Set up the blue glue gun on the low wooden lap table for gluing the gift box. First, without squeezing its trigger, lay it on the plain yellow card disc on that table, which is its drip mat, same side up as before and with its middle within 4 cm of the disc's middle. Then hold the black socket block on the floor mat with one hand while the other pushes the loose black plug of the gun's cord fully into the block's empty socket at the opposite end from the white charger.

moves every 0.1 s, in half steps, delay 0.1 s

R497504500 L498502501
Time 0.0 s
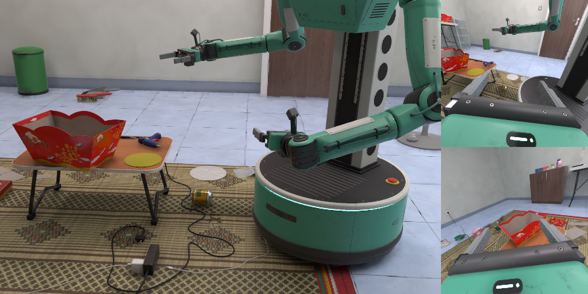C520 R445583731419506442441500581110e578563753 L541611578474507596596511525110e640582550

R498508501 L497506500
R498516501e506508501 L499514498e504510499
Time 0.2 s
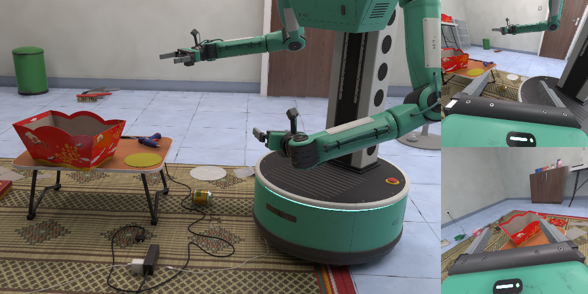C520 R445583731419506442441500581110e578563753 L541611579474507596596511525110e640582550

R498526501e507520502 L499524498e506522498
R497536500e507530502 L498534501e506534498
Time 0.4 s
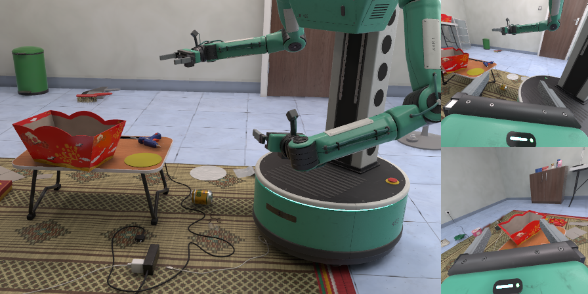C520 R445585731419506442441500581110e578564753 L541613578474507596596511525110e640582550

R497544500e507538500 L498542501e504540499
R497554500e505544496 L497552500e503544500
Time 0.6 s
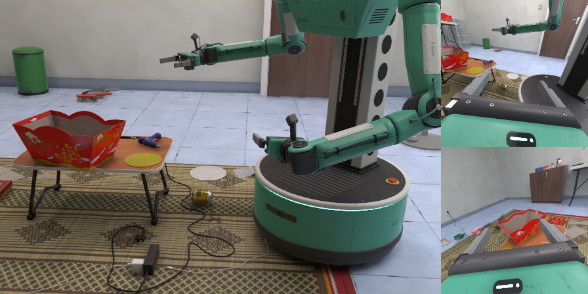C520 R445588731419506442441500581110e578567753 L541616579474507596596511525110e640586549

R498558501e505546494 L499558498e501544502
R500552500e506542498 L498552501e503542500
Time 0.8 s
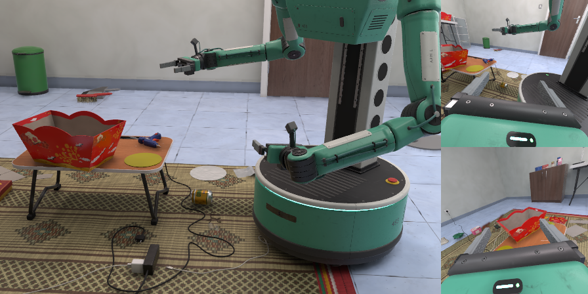C520 R445594731419506442442500581110e578572753 L541622578474507596596511525110e640591550

R499546498e507538500 L498546501e504542499
R499546498e506540501 L499544498e504542499
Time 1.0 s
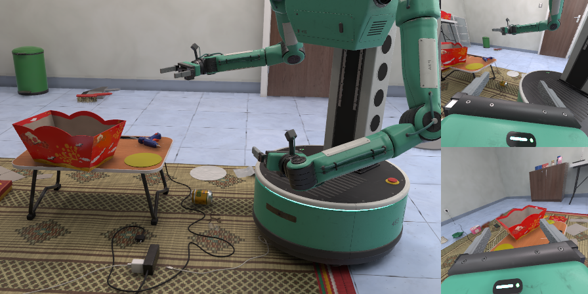C520 R445599731419506442442500581110e578577752 L541627579474507596596511525110e640595550

R497548500e506540501 L499546498e504542499
R498544501e506538501 L498544501e504542499
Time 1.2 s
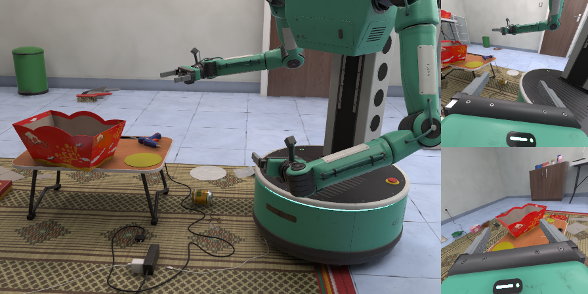C520 R445604731419506442441500581110e578582752 L541632578474507596596511525110e640600550

R498546501e506540501 L498544501e504542499
R498544501e507538502 L500542500e504542499
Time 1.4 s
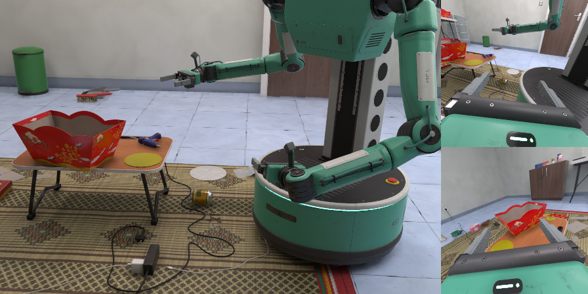C520 R445608731419506442441500581110e578586752 L541636578474507596596511525110e640604550

R498544501e506538501 L500544500e504542499
R499546498e506540501 L499546498e504542499
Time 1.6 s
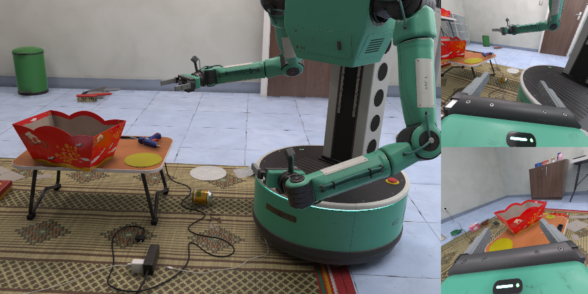C520 R445613731419506442441500581110e578591752 L541640578475507596596511525110e640609550

R499548498e506542501 L497548500e503544500
R498546501e506542501 L497546500e504544499
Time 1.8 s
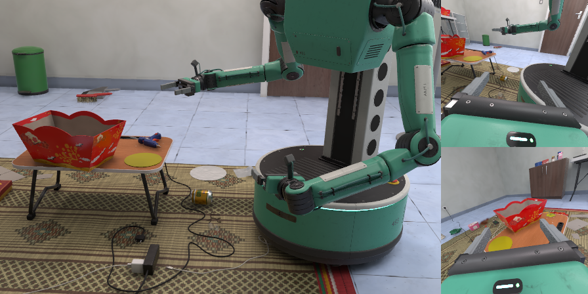C520 R445617731419506442441500581110e578595752 L541645578474507596596511525110e640613550

R498548501e506542501 L498546501e504544499
R497548500e506540501 L500544500e504542499
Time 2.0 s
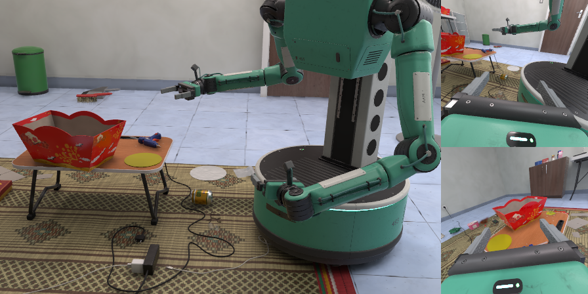C520 R445622731419506442442500581110e578600752 L541650578474507596596511525110e640618550

R497546500e506540501 L500544500e504542499
R498544501e506540501 L500544500e504542499
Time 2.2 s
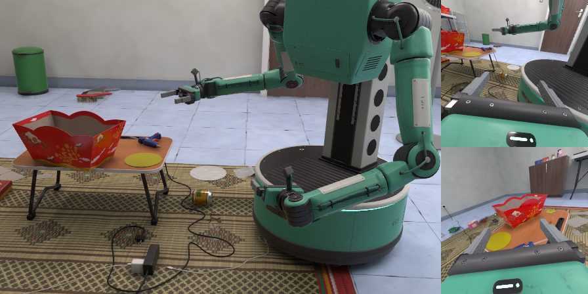C520 R444627731419506442442500581110e578604752 L541654578474507596596511525110e640623550

R500546500e506540501 L498546501e504542499
R500542500e507538502 L497542500e504542499
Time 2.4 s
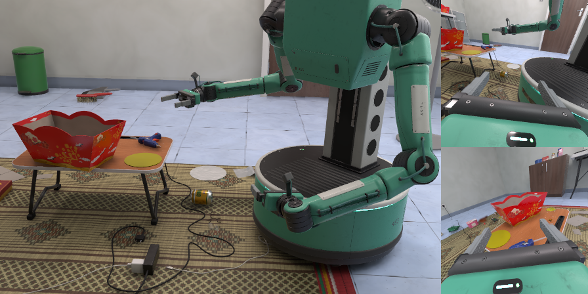C520 R445631731419506442441500581110e578609752 L541659578474507596596511525110e640627550

R500534500e508534507 L499532498e508540497
R498522501e505520506 L500520500e508526497
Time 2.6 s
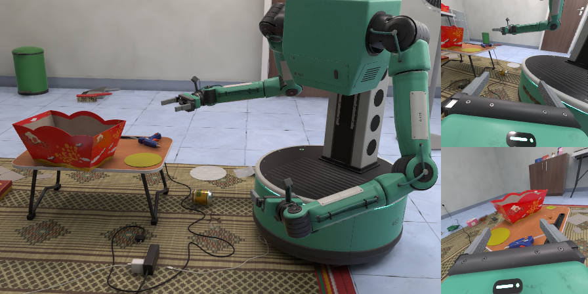C520 R445635731419506442441500581110e578613752 L541663578474507596596511525110e640632550

Re504508502 Le504510499
hold
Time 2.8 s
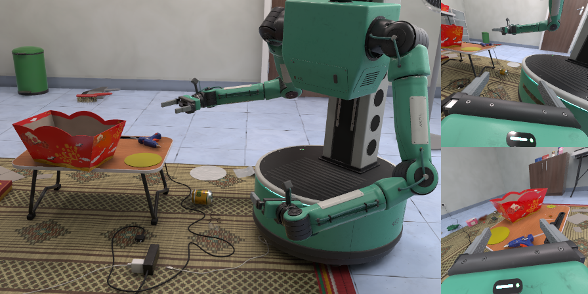C520 R445636731419506442441500581110e579616753 L541664578474507596596511525110e641635549

hold
hold
R500510497501506494500
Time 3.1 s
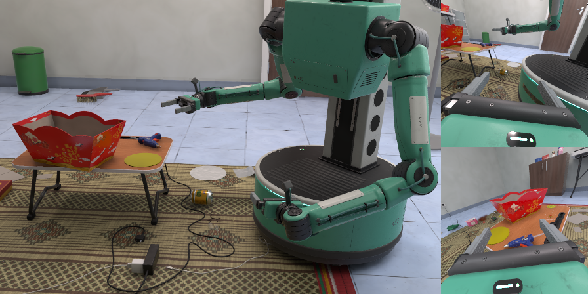C520 R445636731419506442441500581110e579616753 L541664579474507596596511525110e641635550

R501512494500514490500
R503514490500522487500
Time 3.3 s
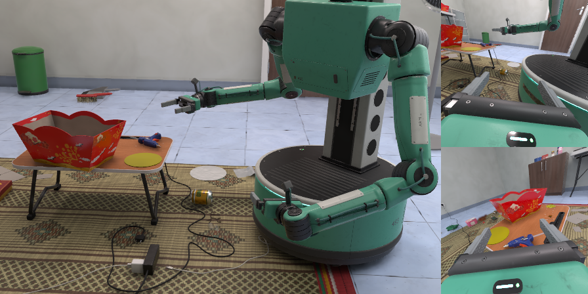C520 R445637731418508443443501582110e579616753 L541664579474507596596511525110e641635550

R503516490502526483497
R502516489501528482500
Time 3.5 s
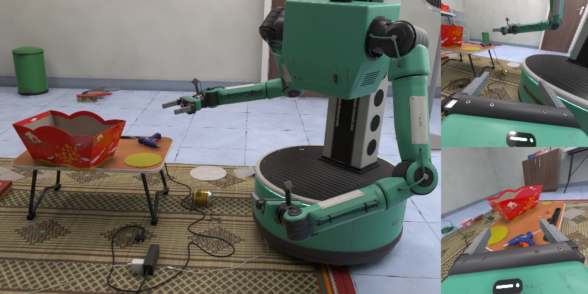C520 R445638730414511449449503586110e582614754 L541664579474507596596511525110e641635550

R500516487500530480489
R498518484500532480500
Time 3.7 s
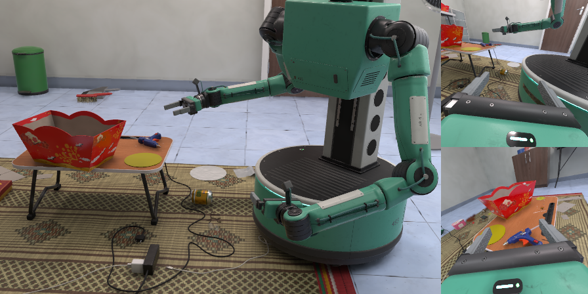C520 R445639729411518459459506591107e584610757 L541664579474507596596511525110e641635550

R496518485498530481491
R494520485498530481500
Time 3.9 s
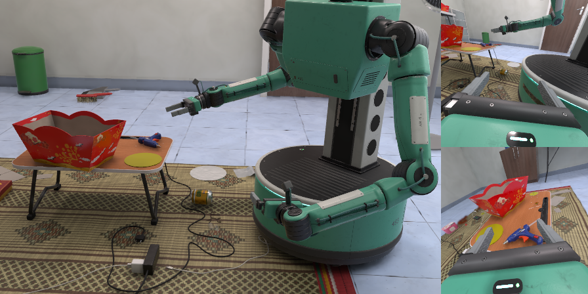C520 R445640727408524469470509595098e581602764 L541664579474507596596511525110e641635550

R492522483498532481492
R491524482498532481500
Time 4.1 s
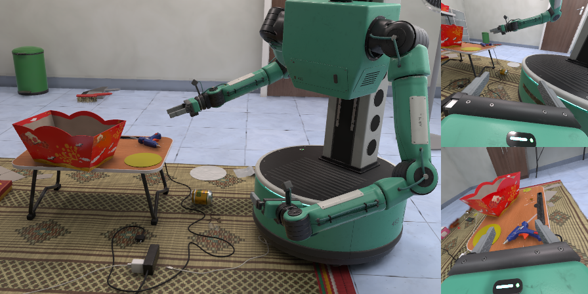C520 R445642725407530479481512598089e574594772 L541664579474507596596511525110e641635550

R488524481498532481491
R487524480498530481500
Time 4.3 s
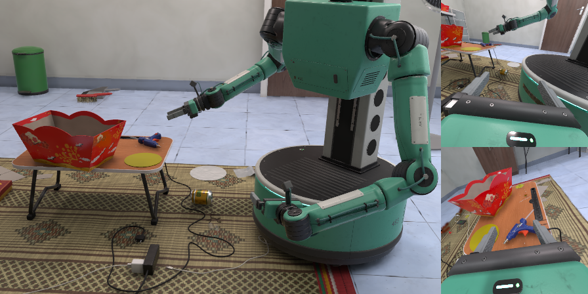C520 R444644723407536489494513599081e566590776 L541664579474507596596511525110e641635550

R486524478498530481491
R483526478498532481500
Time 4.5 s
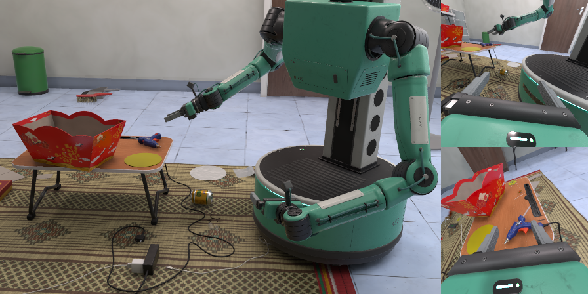C520 R443646720409542499506514599072e557590777 L541664579474507596596511525110e641635550

R482526476497532480500
R484526475497530480500
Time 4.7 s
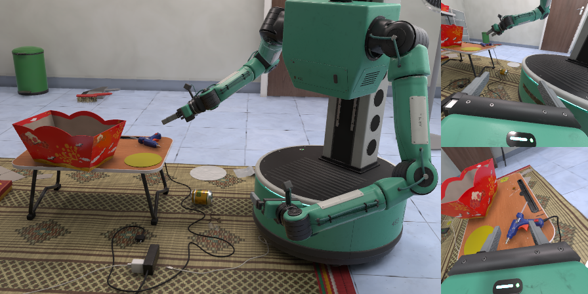C520 R441649718413549509518514597063e550593775 L541664579474507596596511525110e641635550

R482526473498530481500
R482526473500530480500
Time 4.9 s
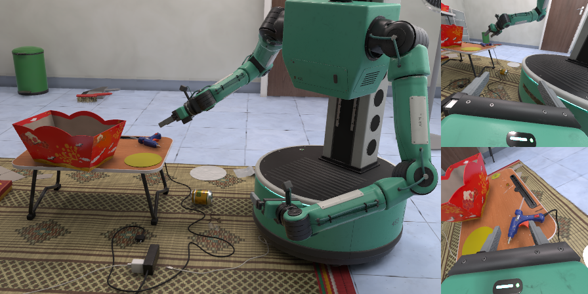C520 R440651715418555518530514594063e543598772 L541664579474507596596511525110e641635550

R482526473500530480500
R485526474502530479500
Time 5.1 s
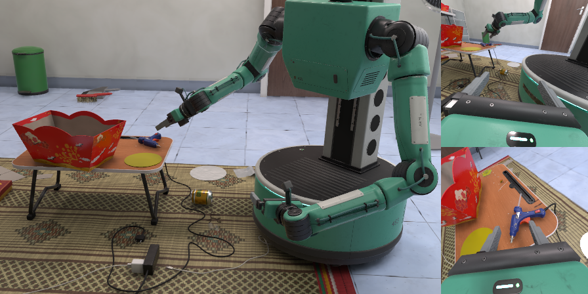C520 R438654712425561527541511590063e537604767 L541664579474507596596511525110e641635550

R489526476503528480500
R494520482502522483500
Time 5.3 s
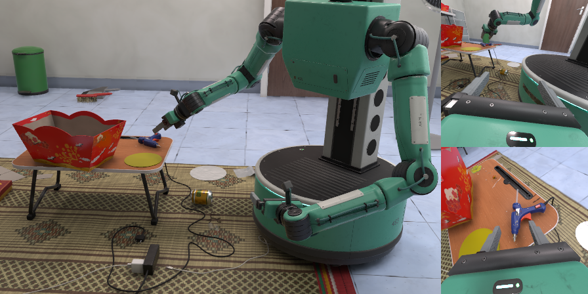C520 R436656710433566535552507585063e531609761 L541664579474507596596511525110e641635550

R500514490503516488500
R501508494502508493500
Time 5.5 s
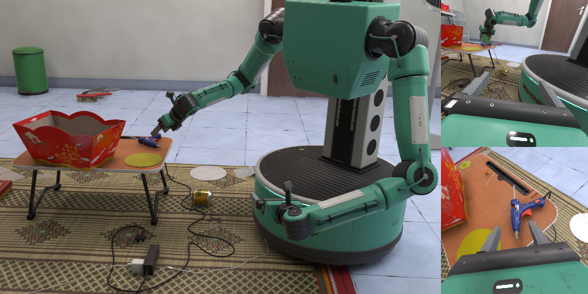C520 R436658707441569541559503581063e526613756 L541664579474507596596511525110e641635550

R500506497500502497500
R498504501
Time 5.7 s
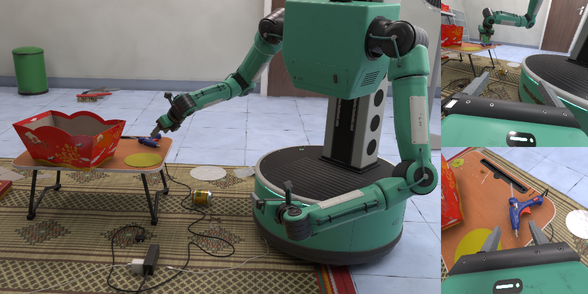C520 R436658707444570544562500578063e525615754 L541664579474507596596511525110e641635550

hold
hold
hold
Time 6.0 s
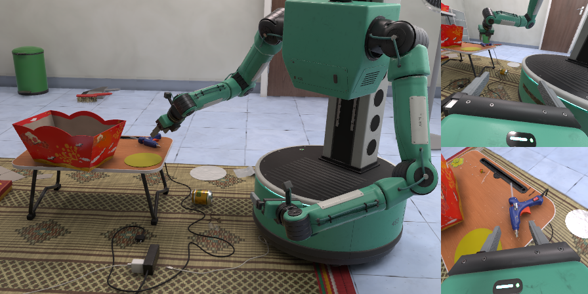C520 R436658707444571544562500578063e525615754 L541664578474507596596511525110e641635550

R498506501
R498508501
hold
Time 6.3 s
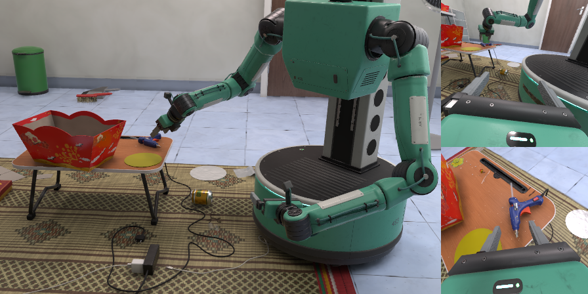C520 R436659707444571544562500578063e525615754 L541664579474507596596511525110e641635550

hold
hold
R494518502
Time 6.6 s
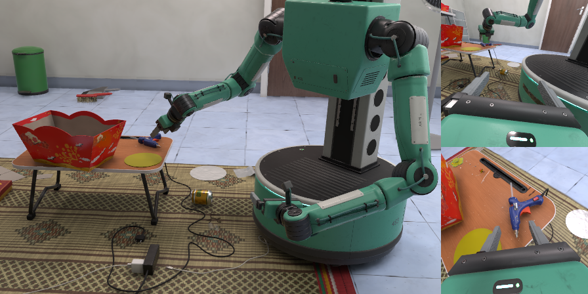C520 R436659707444571544562500578063e525615754 L541664579474507596596511525110e641635550

R488534507500502500500
R481550512
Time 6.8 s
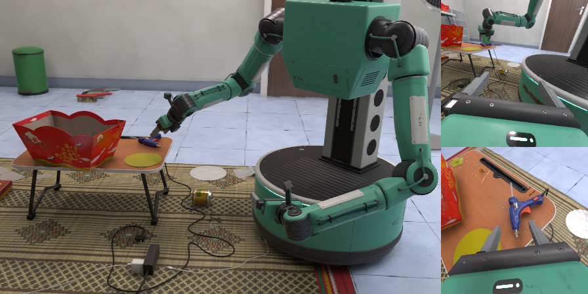C520 R436660707444571544562500578063e525615754 L541664579474507596596511525110e641635550

R478556514500502500500
R479552516
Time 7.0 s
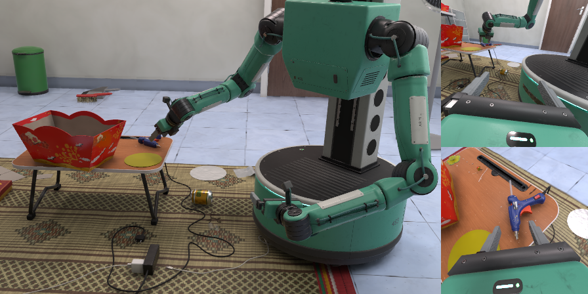C520 R434665708445571545563500578063e524616753 L541664579474507596596511525110e641635550

R479544516
R484532512
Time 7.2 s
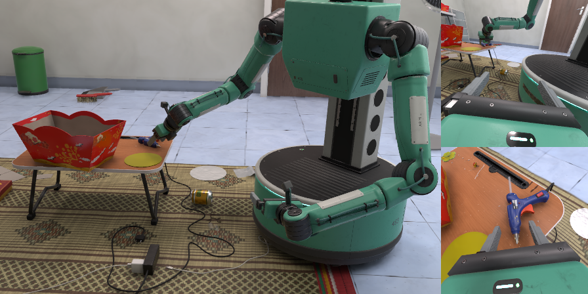C520 R431670710445570545564500577063e524617751 L541664579474507596596511525110e641635550

R489522508
R494512505
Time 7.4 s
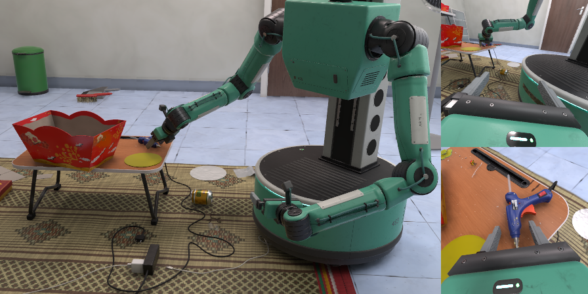C520 R430673712445570545564500577063e524617751 L541664579474507596596511525110e641635550

hold
hold
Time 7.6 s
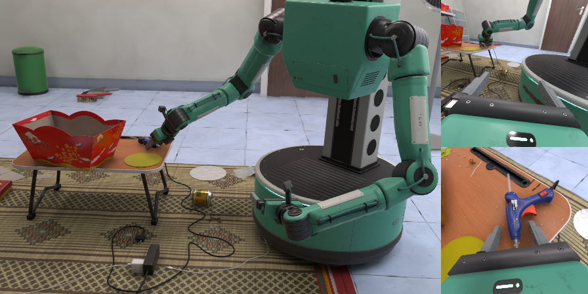C520 R429674712445571545563500577063e523618751 L541664579474507596596511525110e641635550

R500506500499500498460
R500506500499500498460
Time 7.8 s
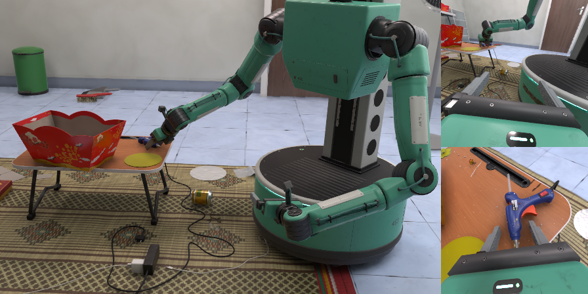C520 R429674712445571545563500577063e523617751 L541664579474507596596511525110e641635550

R499506498500500500460
R497506500500500500462
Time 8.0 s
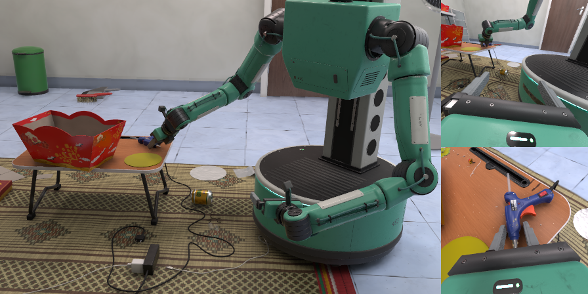C520 R429674712445571544563500577031e524617751 L541664579474507596596511525110e641635550

hold
hold
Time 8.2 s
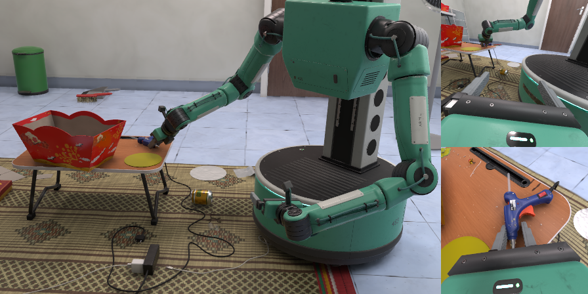C520 R429674712445571545563500577031e523617751 L541664579474507596596511525110e641635550

R497504500
R497494500
R498482501
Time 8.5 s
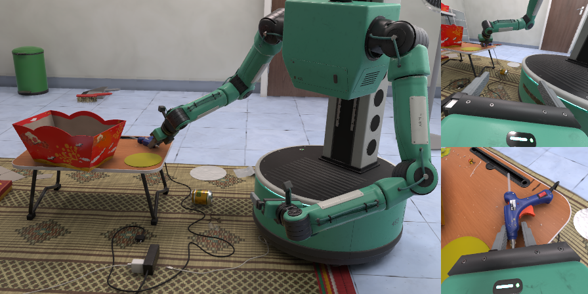C520 R429674712445571544563500577031e523617751 L541664579474507596596511525110e641635550

R500464500e500492510
R500456500
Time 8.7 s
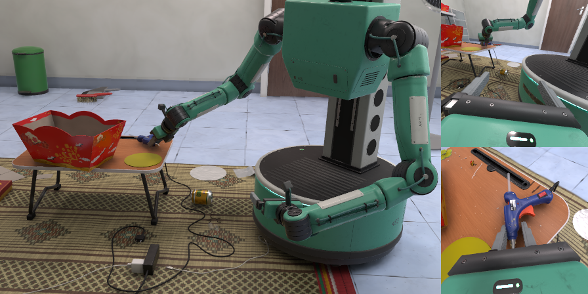C520 R429671712445571544563501577031e523617751 L541664579474507596596511525110e641635550

R499470498
R498490501
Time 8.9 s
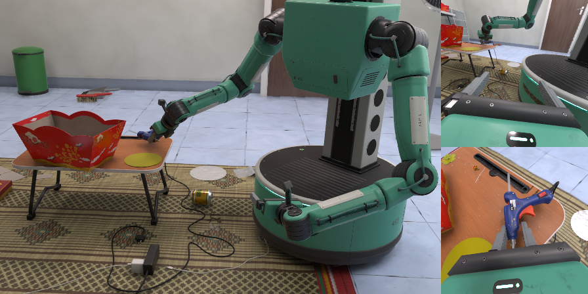C520 R429666712445571544563501577031e523616752 L541664579474507596596511525110e641635550

hold
hold
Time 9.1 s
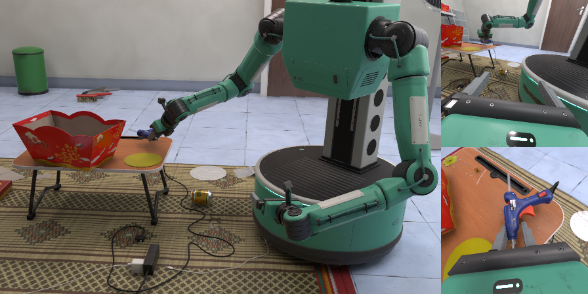C520 R429666712445571544563501577031e523615753 L541664579474507596596511525110e641635550

R497504500503500500500
R498504497
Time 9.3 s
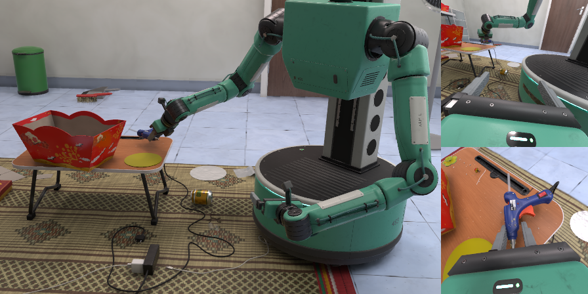C520 R429666712445571544563501577031e523615753 L541664579474507596596511525110e641635550

R496500478
R495498456
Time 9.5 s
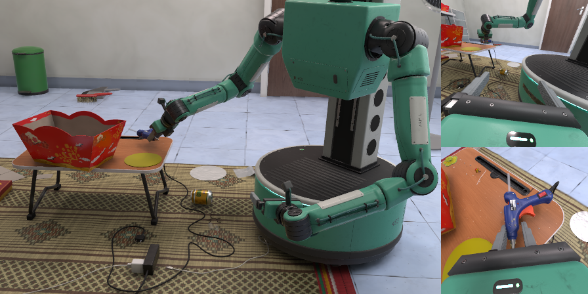C520 R429666711445571545563500577031e522615753 L541664579474507596596511525110e641635550

R491496427500502500500
R489500408
